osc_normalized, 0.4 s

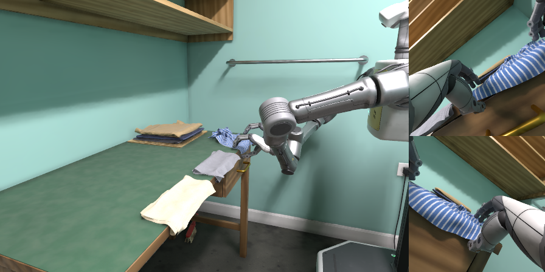R 647 -189 799, 82 3 -58, 58 2 82, 59, tips 12 13 134, 25 91 136, 7 86 136, -12 87 131. L 647 29 795, 82 -3 -58, -58 3 -82, 46, tips 13 -19 134, 25 -81 135, 6 -81 135, -11 -82 131. Base. Camera 353 1207 1171, 36 -90 -25, -93 -37 -1

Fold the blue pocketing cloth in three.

[0.010, 0.002, -0.023, 0.000, 0.000, 0.000, 0.10, 0.005, 0.030, 0.000, 0.000, -0.033, 0.000, 0.000, -0.040, 0.000, 0.000, -0.040, 0.000, 0.007, -0.003, 0.012, 0.000, 0.000, 0.000, 0.38, 0.005, -0.031, 0.000, 0.000, 0.040, 0.000, 0.005, 0.040, 0.000, 0.000, 0.040, 0.000, 0.000, 0.000, 0.000]
